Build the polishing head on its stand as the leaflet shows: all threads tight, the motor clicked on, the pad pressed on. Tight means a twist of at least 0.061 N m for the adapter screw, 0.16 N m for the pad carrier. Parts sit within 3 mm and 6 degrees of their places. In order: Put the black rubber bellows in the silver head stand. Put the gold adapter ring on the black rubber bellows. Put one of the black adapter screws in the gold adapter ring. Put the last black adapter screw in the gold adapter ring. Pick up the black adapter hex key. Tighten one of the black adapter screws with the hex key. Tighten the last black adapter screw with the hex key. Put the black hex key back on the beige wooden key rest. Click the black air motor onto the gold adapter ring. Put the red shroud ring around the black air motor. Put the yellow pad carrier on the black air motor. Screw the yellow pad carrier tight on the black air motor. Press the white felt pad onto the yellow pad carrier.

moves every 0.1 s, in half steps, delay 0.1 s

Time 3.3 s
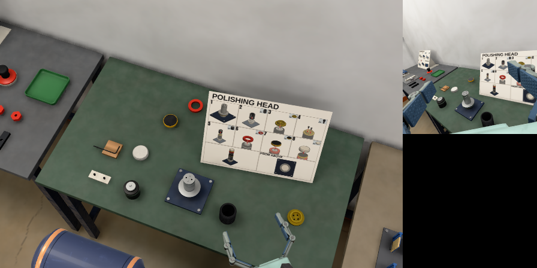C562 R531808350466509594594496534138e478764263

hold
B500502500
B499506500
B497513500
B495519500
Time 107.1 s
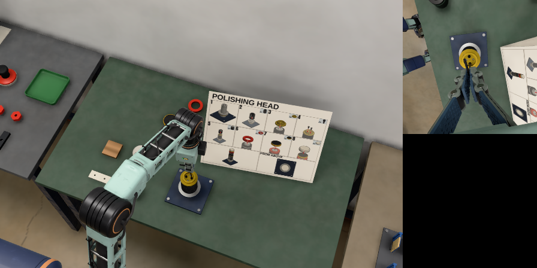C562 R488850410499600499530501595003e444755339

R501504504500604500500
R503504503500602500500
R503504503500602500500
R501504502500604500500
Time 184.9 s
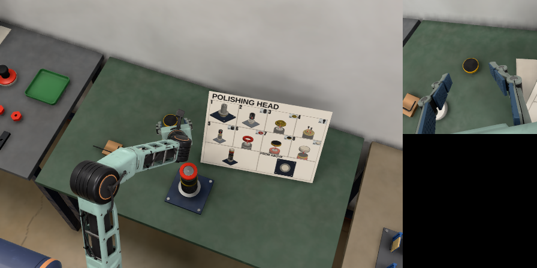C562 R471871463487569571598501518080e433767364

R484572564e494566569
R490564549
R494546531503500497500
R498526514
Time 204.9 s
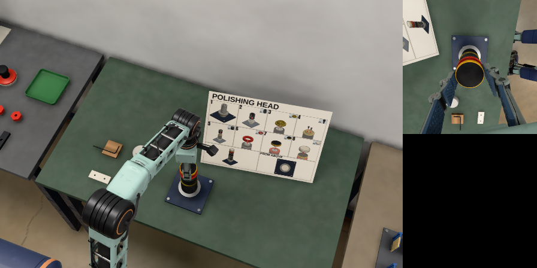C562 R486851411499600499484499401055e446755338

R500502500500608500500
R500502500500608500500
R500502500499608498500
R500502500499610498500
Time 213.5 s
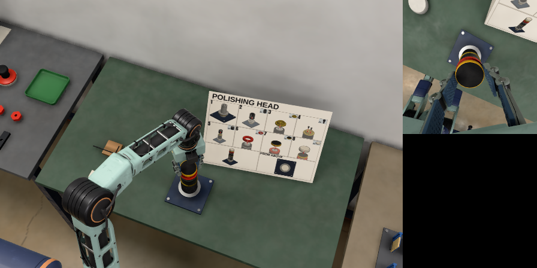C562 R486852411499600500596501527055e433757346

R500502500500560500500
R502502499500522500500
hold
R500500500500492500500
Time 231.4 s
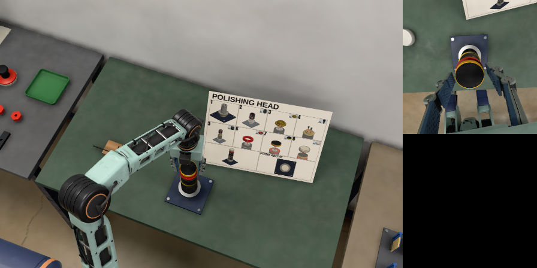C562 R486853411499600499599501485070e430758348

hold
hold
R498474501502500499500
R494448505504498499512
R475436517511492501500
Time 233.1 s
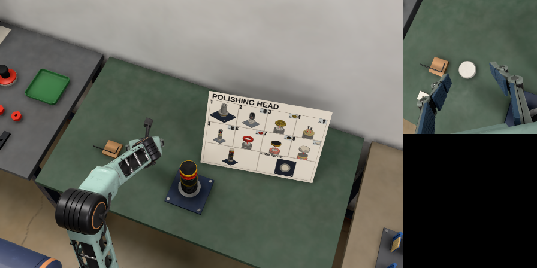C562 R446870439484584552597504523083e431755339

R478578518520490502500
R483578517518490501500
R487568513516490500500
R493552513511494501500
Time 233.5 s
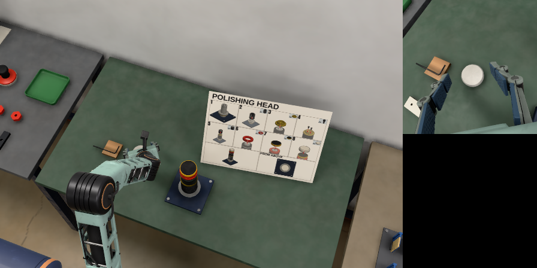C562 R441886443478576562595501532083e433760352

R498528507506498501500
R501510502
hold
hold
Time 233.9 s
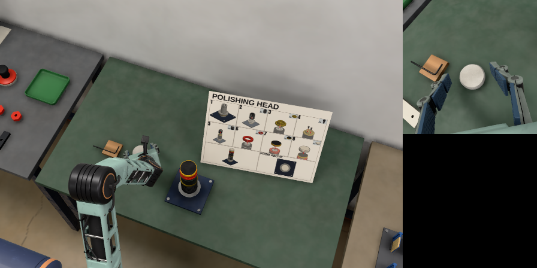C562 R440891445477573564594500533083e432765360

R499520506
R496536511
R494538512
R496528508
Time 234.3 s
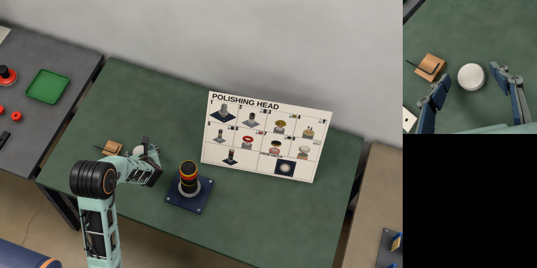C562 R440896446477573564594501533083e432768364

R498516504
hold
hold
R500500500501500502469
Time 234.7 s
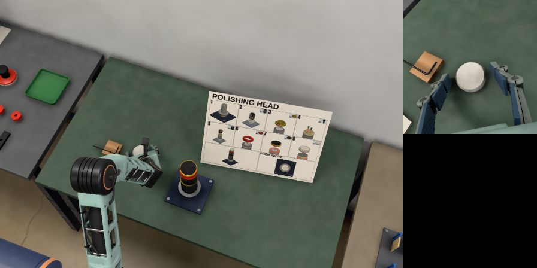C562 R439899447477573564594500533083e431770367

hold
R500500500500500500500
hold
hold
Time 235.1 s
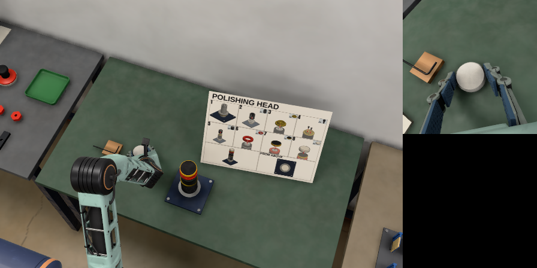C562 R439899447477573564594501533059e431771368

hold
hold
R500500500500500500490
hold
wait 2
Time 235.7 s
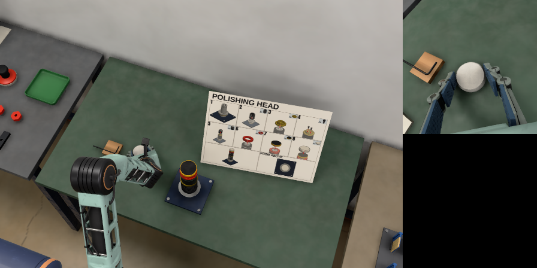C562 R439899447477573564594501533058e431771368

hold
Re491502502
Re480506503
Re474508506
R503494500e474504500
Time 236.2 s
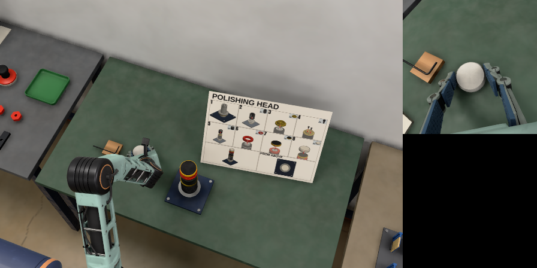C562 R439899447477573564594501533058e429771368

R503470500e490484478
R506444495e506462454
R519422482500504500500
R533412474500506500500
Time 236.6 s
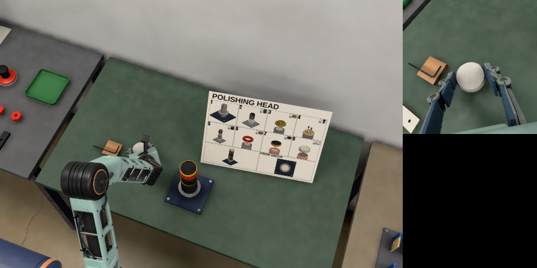C562 R440892447477573565594501533058e427768363

R541408467500506500500
R544406465500508500500
R544406465498508501500
R544408465498508501500
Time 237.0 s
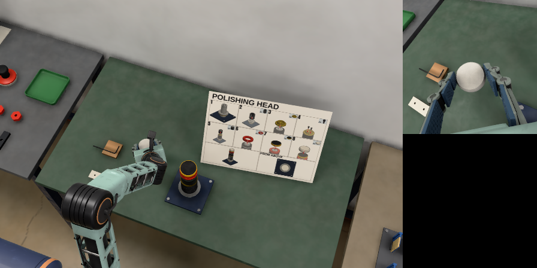C562 R449869439481572566596501527058e433756342

R548412464499508498500
R550414460500508500500
R556420455500508500500
R564430449500508500500
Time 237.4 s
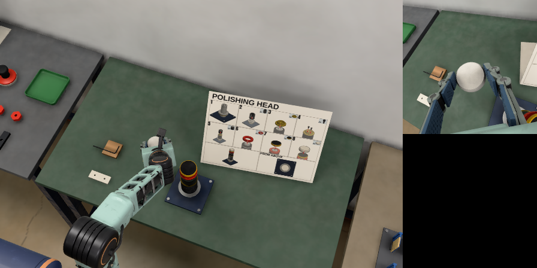C562 R460850430485572567598501522058e439750320

R570446444498508501500
R576466439497508500500e515504442
R580486436497508500500e512504457
R571506441500506500500
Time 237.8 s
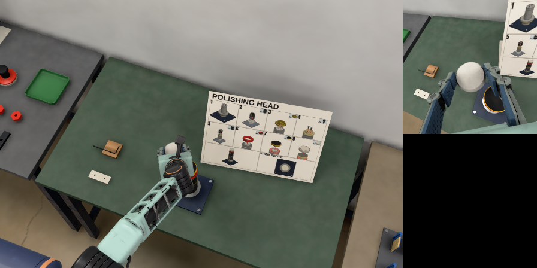C562 R476839418489573568599501516058e443750303

R550524457499506498500
R531530475
R514520492
R503508497
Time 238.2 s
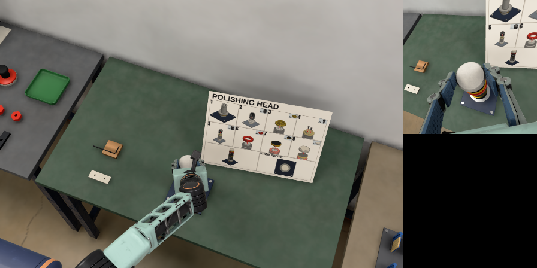C562 R486844410491573568599500512058e444751301

hold
hold
R500506500
R500512497500500503506
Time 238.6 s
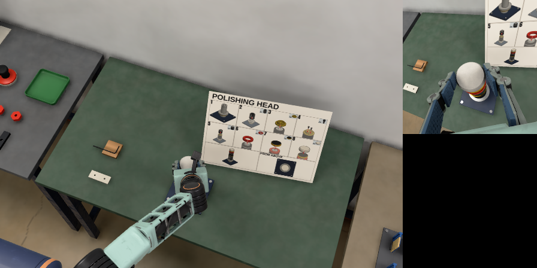C562 R486844410492573568599500512058e444751302

R500514497
R500512500
R498512501
R500510500
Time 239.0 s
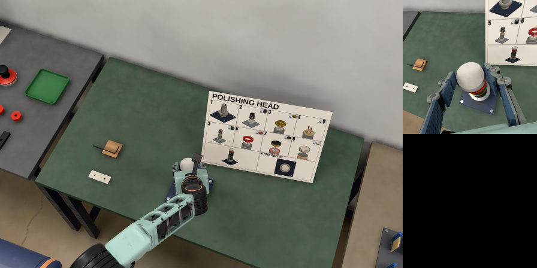C562 R486847409491573568599501512059e444750304

hold
hold
R500502500
R500498500
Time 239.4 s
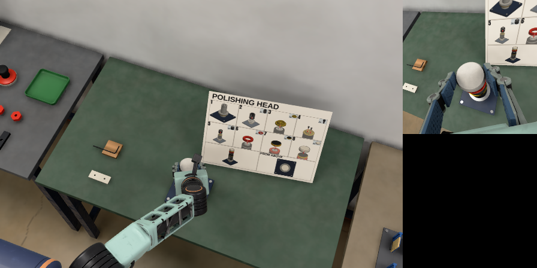C562 R486847409491573568599501512059e444750305

hold
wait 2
R500498500
hold
R500500500
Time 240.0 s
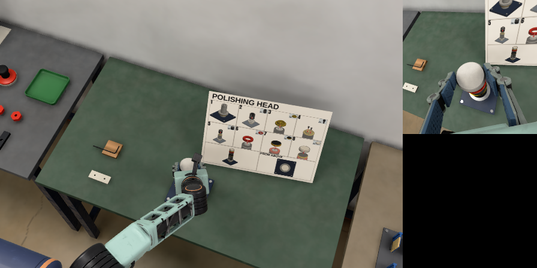C562 R486847409491573568599501512059e444750304

R500502500500500500517
hold
hold
hold
hold
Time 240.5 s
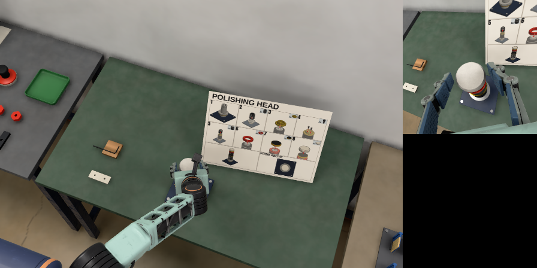C562 R486847409491573568599501512076e444750305

hold
hold
hold
R500500500500500500506
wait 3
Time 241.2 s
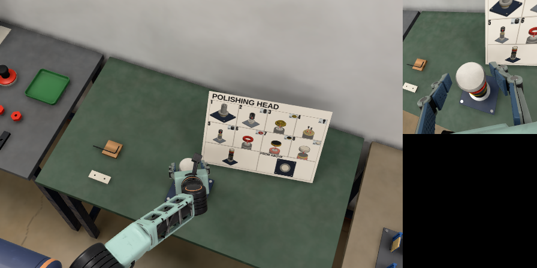C562 R486847409491573568599501512082e444750305

R500504497503498500500
R500508497511492501500
R499514493518488503500
R500518490523484507500
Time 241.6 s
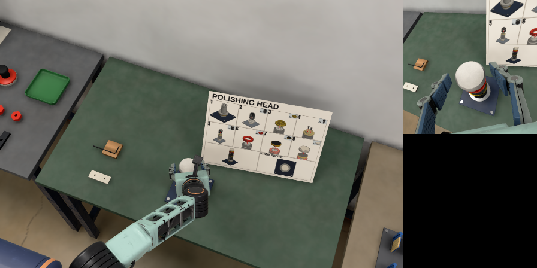C562 R486848409488570570599501515082e444750306

R502524490525482506500
R507536489525484503500
R509546485520488502500
R507548487e530538601
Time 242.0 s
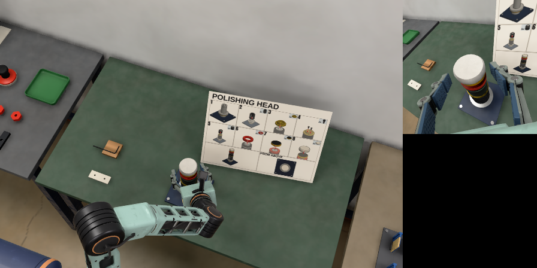C562 R487854406477556579596501527082e442753333

R502536490e521524558
R499516496e508510522
R500504497
hold
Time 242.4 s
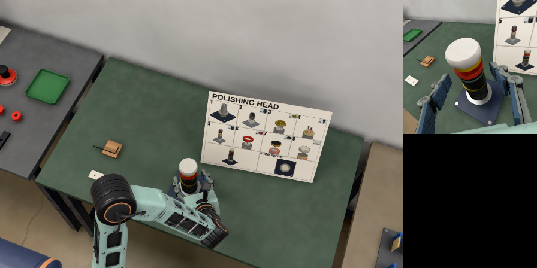C562 R488861404475553581596500529082e447759347

hold
R498512510500500500494
R495524519
R495528522
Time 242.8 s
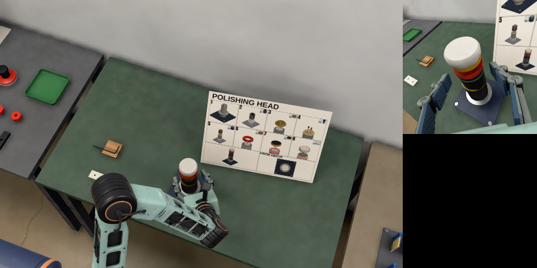C562 R488863406475553581596501529082e447759349

R497524518
R499514511502500499500
R498506504
hold
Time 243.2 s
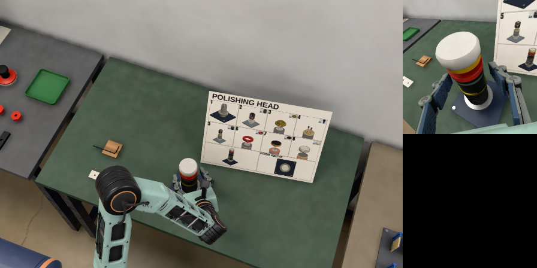C562 R487867409475552581596500529076e448763355

R500500500
hold
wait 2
R500500500500500500469
hold
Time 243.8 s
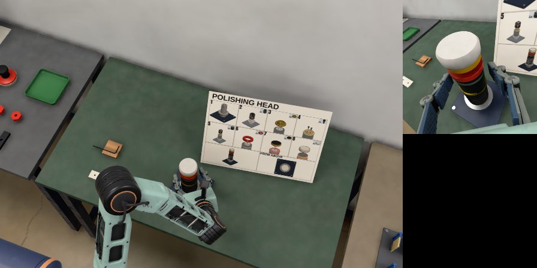C562 R487867409475552581596500529076e448763355

hold
hold
hold
hold
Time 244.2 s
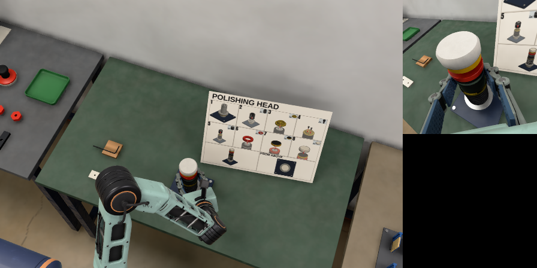C562 R487867409475552581596500529055e448763355

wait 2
R500490500
R500484500
R500488500
R502496499
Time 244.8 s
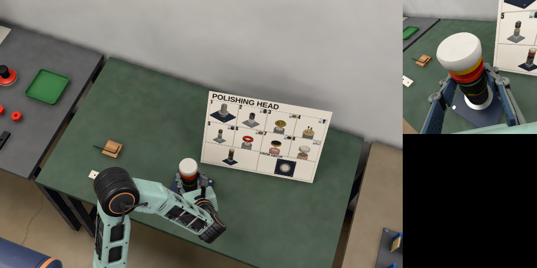C562 R487866409475554581596500529055e447762353

R502510499
R500512500
R499512498
R499514498
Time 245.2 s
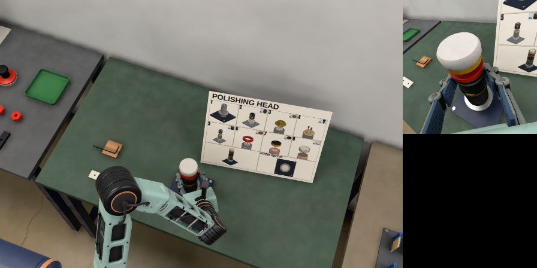C562 R487866409475552582596500529055e449763355

R500514500
hold
hold
R500510500
R500504500
